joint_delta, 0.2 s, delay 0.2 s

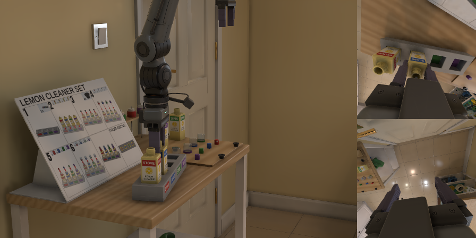R joints -38 111 22 127 -66 3 138, 349 -394 410, 0 0 -100, 0 -100 0, 94. L joints 50 80 -119 92 -23 -8 112, 202 542 106, 0 0 -100, 24 -97 0, 44. Torso joints 760. Base. Camera -477 1834 505, 42 -88 -21, -90 -43 -1

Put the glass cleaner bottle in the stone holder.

L497498500497501501500513 B500500500
